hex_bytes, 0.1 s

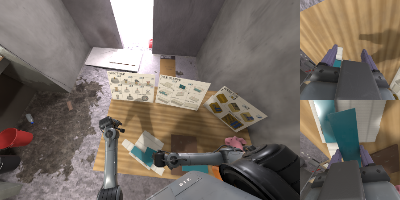R 59 901 -67, 0 100 0, 41 0 91, 58. L -261 844 130, 0 100 0, 55 0 84, 76. Base. Camera 989, 0 91 41, 100 0 0

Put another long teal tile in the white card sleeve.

90577080D7FE7FC8667E2800800800800800800310800800800
